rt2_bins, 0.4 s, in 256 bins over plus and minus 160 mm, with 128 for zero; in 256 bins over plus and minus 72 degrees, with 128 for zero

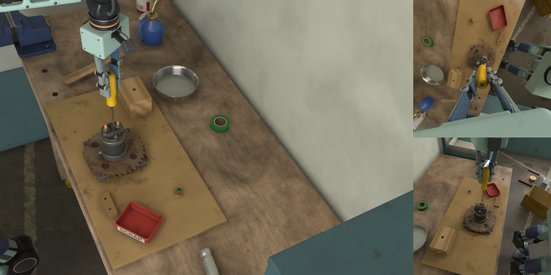R 467 45 309, 0 0 -100, -84 -54 1, 26. Camera 225 -786 1125, 35 55 -76, 89 -46 8

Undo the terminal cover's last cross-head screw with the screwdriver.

0 128 122 128 127 128 46 255
